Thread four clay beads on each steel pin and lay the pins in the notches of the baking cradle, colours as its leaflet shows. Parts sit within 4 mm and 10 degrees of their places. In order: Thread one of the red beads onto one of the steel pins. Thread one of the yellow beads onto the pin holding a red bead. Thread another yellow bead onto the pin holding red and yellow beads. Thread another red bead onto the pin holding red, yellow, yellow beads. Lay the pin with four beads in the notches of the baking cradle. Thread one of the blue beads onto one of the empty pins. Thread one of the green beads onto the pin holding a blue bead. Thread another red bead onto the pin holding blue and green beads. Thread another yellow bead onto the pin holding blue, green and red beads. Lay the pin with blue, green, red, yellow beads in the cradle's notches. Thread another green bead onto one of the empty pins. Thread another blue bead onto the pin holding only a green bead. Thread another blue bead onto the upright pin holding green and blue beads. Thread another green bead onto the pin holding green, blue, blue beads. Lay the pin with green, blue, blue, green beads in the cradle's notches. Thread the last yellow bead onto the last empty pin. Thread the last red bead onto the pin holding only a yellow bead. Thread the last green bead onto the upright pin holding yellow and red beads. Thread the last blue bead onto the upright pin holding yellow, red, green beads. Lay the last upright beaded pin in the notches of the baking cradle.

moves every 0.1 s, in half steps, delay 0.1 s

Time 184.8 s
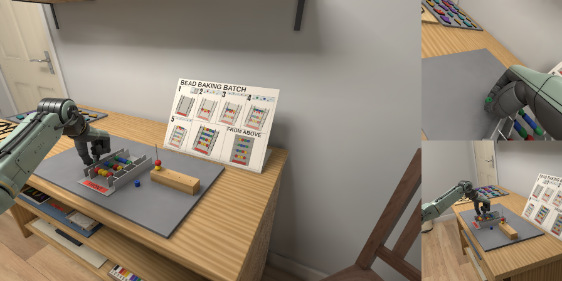C527 R400604412492600501512500599002t519540649i521571651m508552583r486548574e400563297

R506458494501502502500
R515430489501506502500m500501498r500501498
R534420476500508500500
R553420463499510498500
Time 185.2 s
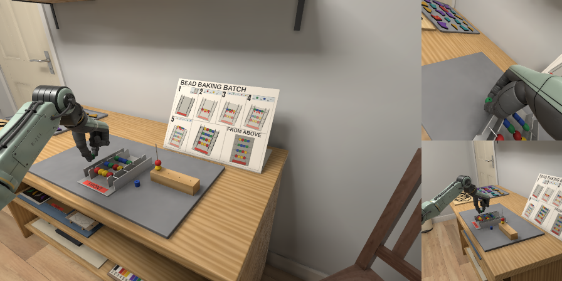C527 R402593410491600502515500599003t520540649i521571651m508553580r486550571e401563297

R568430458500512500500
R578440457498514501500
R585448457497514499500
R590454461497514499500
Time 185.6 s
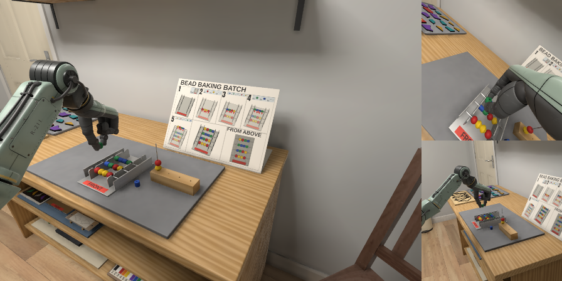C527 R418578400491600503525499597003t520540649i521571651m508553579r486550571e403564295

R596460466497514499500
R599462469497514499500
R601466475497514499500
R603472480499514498500
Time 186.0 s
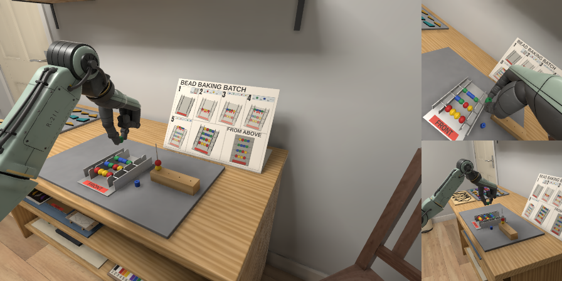C527 R439569393491600503535500594003t520540649i521571651m508553579r486550571e408563297

R608480487500512500500
R605490492500512500500
R583506497499510498500
R558520502499506498500
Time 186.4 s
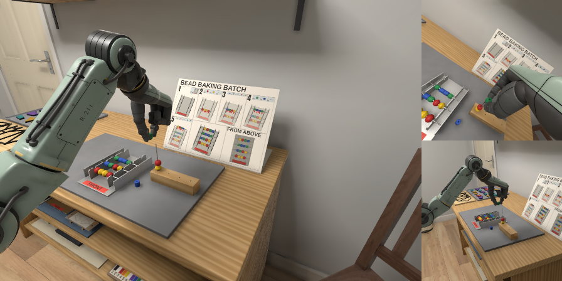C527 R462566390491599504543500590003t520540649i521571651m508553579r486550571e417561302

R528518501499504498500
hold
hold
hold
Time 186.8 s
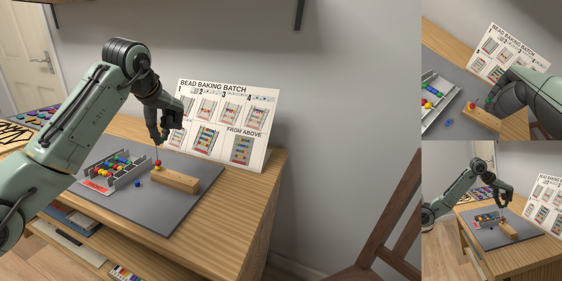C527 R467569390492600504546500589003t520540649i521571651m508553579r486550571e419560303

R485500511
R473502520
R476504516
R483506512
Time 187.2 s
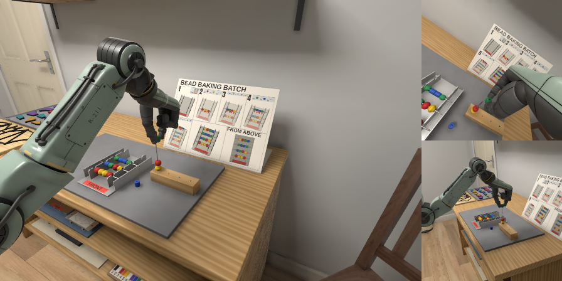C527 R464569393492600504546500589003t520540649i521571651m508553579r486550571e418560303

R494508506
R498510501
R499514498
R500514500
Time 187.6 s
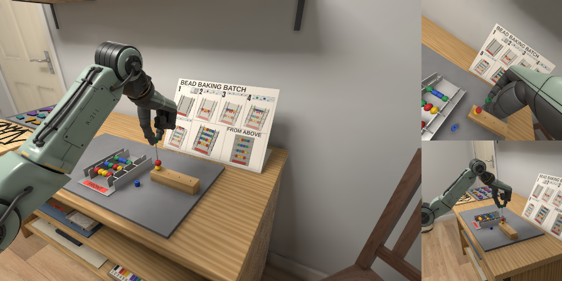C527 R462571394492600504546500589003t520540649i521571651m508553579r486550571e417560303

R500508500
hold
hold
hold
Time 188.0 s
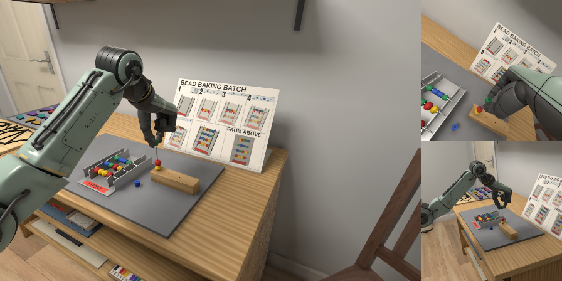C527 R462573394492600504546500589003t520540649i521571651m508553579r486550571e416561302

R500526500t501503499i501496499
R501552497t499500500i500499500
R501558496t500499500i500501500
R499550496
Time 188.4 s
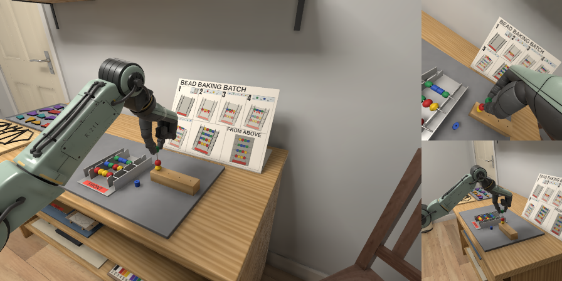C527 R462580394492600504546500589004t519539649i521571651m508553579r486550571e415562300

R499530498t500499500i500501500
Rt500499500i500502500
Rt500495500i499506500m500500501
Rt500493500i499509499m500499504r500499504
